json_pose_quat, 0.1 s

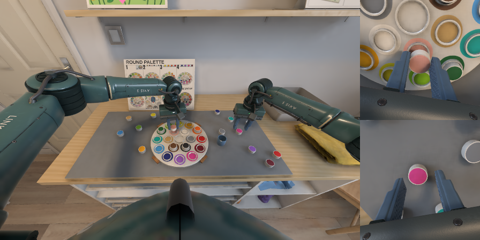R 518 -298 880, -1 1 -100, 17 99 1, 42. L 514 32 888, -1 1 -100, -18 98 1, 28. Base. Head 0 43. Camera 112 0 1308, 73 0 -68, 0 -100 0
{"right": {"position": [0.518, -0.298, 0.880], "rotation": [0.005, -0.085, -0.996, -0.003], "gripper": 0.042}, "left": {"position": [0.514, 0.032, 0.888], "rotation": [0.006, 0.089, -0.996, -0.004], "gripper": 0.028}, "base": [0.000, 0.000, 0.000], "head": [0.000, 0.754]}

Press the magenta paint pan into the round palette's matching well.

{"right": {"position": [0.518, -0.301, 0.879], "rotation": [0.005, -0.085, -0.996, -0.002]}, "left": {"position": [0.515, 0.028, 0.886], "rotation": [0.005, 0.088, -0.996, -0.003], "gripper": 0.001}, "head": [-0.003, 0.752]}
